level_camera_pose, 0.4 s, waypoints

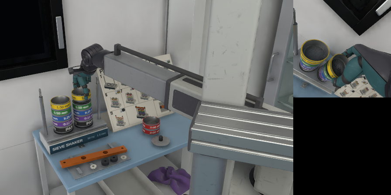R -265 600 1230, 0 100 0, -55 0 84, 75, tips 15 1 122, 24 93 122, 6 90 123, -7 28 64, -17 31 56. Base. Camera 814, 1 45 89, 100 -2 0
R434650557500600500445500584075t500500500i500500500m500500500r500500500l500500500 B500500500

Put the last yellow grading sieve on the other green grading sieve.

R434650558500600500445500584060t501519499i498491501m500495499l500500501
